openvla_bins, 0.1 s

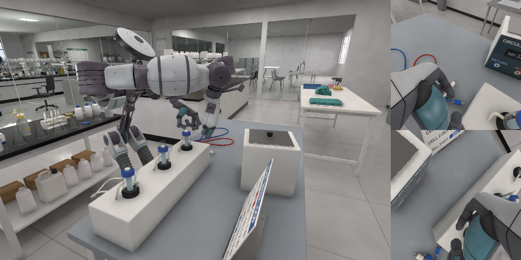R 67 -4 904, 0 45 89, -33 84 -43, 10, tips 24 37 133, 26 80 136, 8 54 93. L -36 0 1069, -1 97 -25, -87 -13 -48, 19, tips 24 -31 134, 25 -86 135, 9 -54 93. Base. Camera 1360, -2 -94 -33

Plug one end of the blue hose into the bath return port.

128 128 128 128 128 128 22 128 128 128 128 128 128 128 128 128 133 135 135 134 141 127 41 128 128 128 128 128 128 128 128 128 128 128 128
